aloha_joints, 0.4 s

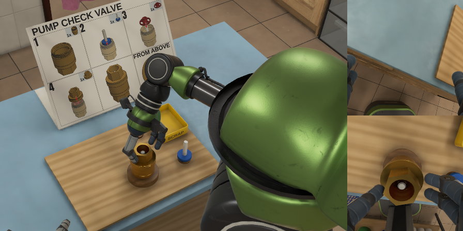R joints -7 19 73 39 -88 96, 576 -96 114, -1 -2 -100, 1 -100 2, 53, tips 0 -36 145, 12 34 146, -12 34 146. L joints 26 -1 84 67 -85 54, 533 255 101, 53 -27 -81, 6 -93 35, 126, tips 0 75 145, 12 -74 147, -12 -74 147. Torso joints 829. Camera -38 517 1128, 46 -53 -71, -73 -68 4
[0.454, -0.018, 1.469, 1.175, -1.480, 0.934, 1.00, 0.000, 0.075, 0.145, 0.012, -0.074, 0.147, -0.012, -0.074, 0.147, -0.118, 0.327, 1.270, 0.675, -1.529, 1.678, 0.42, 0.000, -0.036, 0.145, 0.012, 0.034, 0.146, -0.012, 0.034, 0.146, 0.829]

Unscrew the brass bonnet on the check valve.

[0.453, -0.017, 1.468, 1.174, -1.479, 0.934, 1.00, 0.000, 0.075, 0.145, 0.012, -0.074, 0.147, -0.012, -0.074, 0.147, -0.200, 0.168, 1.488, 0.286, -1.016, 2.684, 0.40, 0.000, -0.034, 0.145, 0.012, 0.033, 0.146, -0.012, 0.032, 0.146, 0.829]
